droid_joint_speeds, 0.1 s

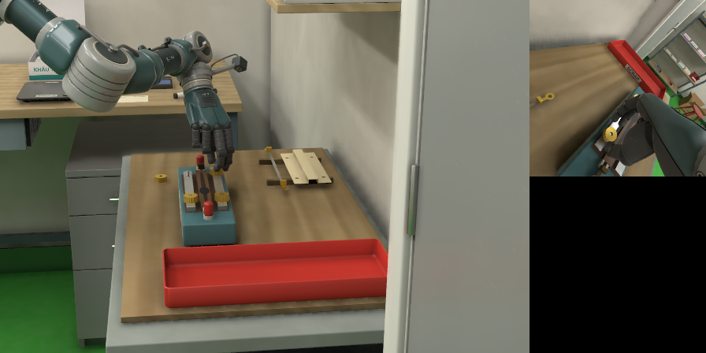R joints 52 32 -75 100 30 -115 130, 500 -148 96, -1 0 -100, 31 -95 0, 34, tips 15 23 124, 24 71 125, 6 71 125, -10 40 66, -21 39 59. Torso joints 792. Base. Camera 415 -1785 623, 10 94 -32, 99 -11 0

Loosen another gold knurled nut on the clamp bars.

[-0.05, -0.02, -0.02, -0.09, -0.06, 0.09, 0.00, 0.64, 0.000, 0.000, 0.000, 0.000, 0.000, 0.000, 0.000, 0.000, 0.000, 0.000, 0.000, 0.000, 0.000, 0.000, 0.000, 0.000, 0.000, 0.000, 0.00]
